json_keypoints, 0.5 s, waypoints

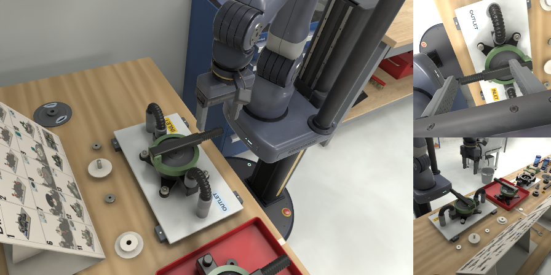R 380 157 252, 0 1 -100, 100 2 0, 80. Base. Camera 709 546 740, -42 -53 -74, -86 50 13
{"arm": {"points": [379.3, 155.6, 371.6, 329.7, 155.7, 251.5, 429.4, 157.8, 251.7]}, "base": [0.0, 0.0, 0.000]}

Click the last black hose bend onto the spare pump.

{"arm": {"points": [373.3, 150.3, 379.8, 322.5, 150.3, 260.2, 422.2, 151.5, 259.4]}, "base": [0.1, 0.0, 0.001]}
